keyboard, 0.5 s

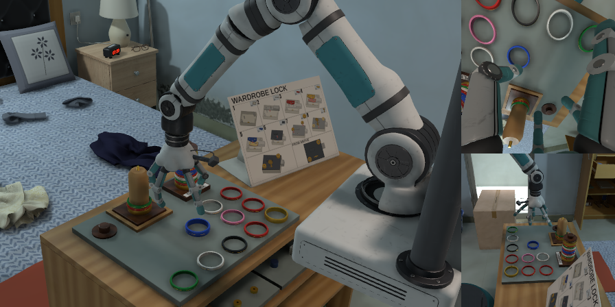R -101 745 1181, 0 100 0, -96 0 -29, 92, tips 0 -54 146, 112 -36 129, 32 43 147, -32 44 147, -113 -37 129. Base. Camera 908, 2 47 88, 100 -5 0

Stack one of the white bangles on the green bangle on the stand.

> d70 f63 s68
